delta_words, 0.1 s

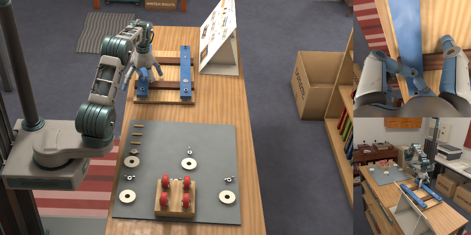R -121 1257 1652, -2 100 -2, 61 -1 -79, 13, tips 0 -16 127, 98 0 155, 0 17 127, -98 0 156. Base. Camera 1308, 2 67 75, 100 -2 0

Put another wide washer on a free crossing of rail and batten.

R left 1 away 2 close 13t500502498i500500500m500497498r500500500 B500500500
